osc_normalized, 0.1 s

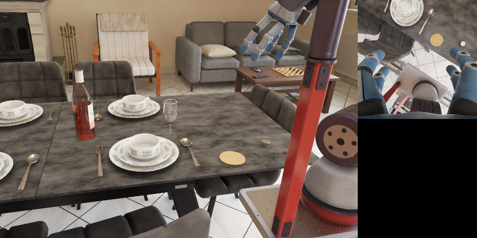R 509 145 1183, 26 30 -92, 55 -83 -12, 117, tips 18 -67 147, 18 66 147, -18 66 147, -18 -66 147. Base. Camera -209 543 1346, 88 -22 -42, -23 -97 3

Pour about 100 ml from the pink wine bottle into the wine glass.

[-0.043, 0.150, -0.059, 0.081, 0.054, 0.147, -0.66, 0.000, 0.042, 0.013, 0.000, -0.064, 0.010, 0.000, -0.064, 0.010, 0.000, 0.064, 0.010, 0.000, 0.000, 0.000]
